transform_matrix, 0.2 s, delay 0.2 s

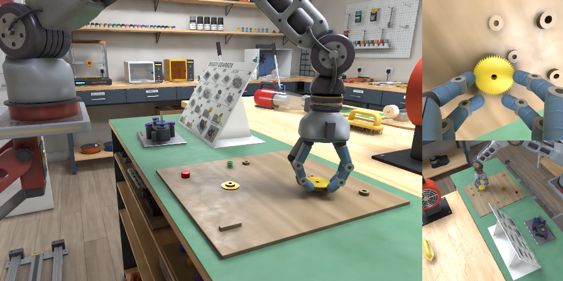R 729 -452 36, -2 -3 -100, 86 -50 0, 50, tips 18 -30 147, 18 35 146, -18 20 145, -18 -20 145. Base. Camera 287 -894 289, 40 88 -27, 91 -41 0
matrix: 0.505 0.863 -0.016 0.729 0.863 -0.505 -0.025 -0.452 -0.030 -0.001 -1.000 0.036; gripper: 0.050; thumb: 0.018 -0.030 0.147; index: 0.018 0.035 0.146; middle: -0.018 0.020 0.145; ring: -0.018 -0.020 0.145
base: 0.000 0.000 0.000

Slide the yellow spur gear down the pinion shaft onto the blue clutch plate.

matrix: 0.504 0.863 -0.016 0.729 0.863 -0.505 -0.025 -0.451 -0.030 -0.001 -1.000 0.048; gripper: 0.035; thumb: 0.018 -0.024 0.146; index: 0.018 0.026 0.145; ring: -0.018 -0.019 0.145
